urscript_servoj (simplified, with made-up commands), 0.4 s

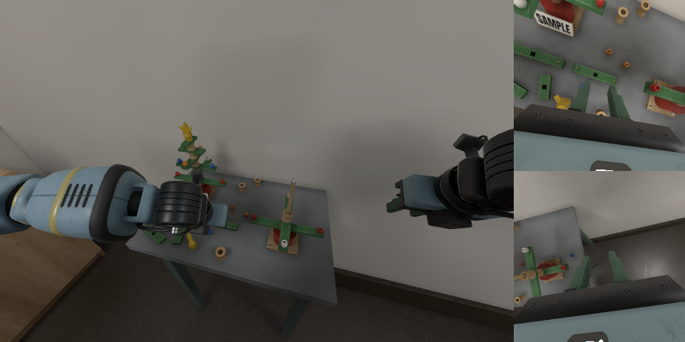R joints 150 70 -106 138 -102 87 81, 440 -310 1013, 47 -13 -87, -25 -97 1, 34. L joints 120 38 -100 123 -125 76 83, 509 116 890, 51 -7 -86, -14 -99 0, 32. Torso joints 383. Base. Head 0 38. Camera 209 0 1298, 79 0 -62, 0 -100 0
right: servoj([2.6151, 1.2171, -1.8552, 2.4058, -1.7861, 1.5156, 1.4201])
right: rq_move(177)
left: servoj([2.0993, 0.6574, -1.7472, 2.1443, -2.1779, 1.3309, 1.4567])
left: rq_move(181)
set_torso([0.383])
set_base([0.000, 0.000, 0.0000])
set_head([-0.0037, 0.6679])

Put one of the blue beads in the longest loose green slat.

right: servoj([2.6133, 1.2163, -1.8567, 2.4060, -1.7880, 1.5151, 1.4216])
left: servoj([2.0377, 0.7291, -1.7790, 2.1129, -2.2352, 1.2545, 1.3933])
